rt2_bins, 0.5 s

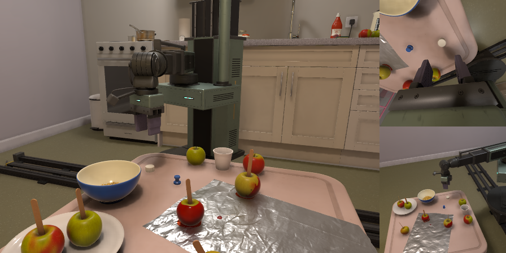R 536 340 133, 0 0 -100, 0 -100 0, 50. Base. Camera 996 957 337, -70 -67 -25, -70 72 0

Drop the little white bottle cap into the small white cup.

0 128 128 88 128 128 128 120 128 128 128
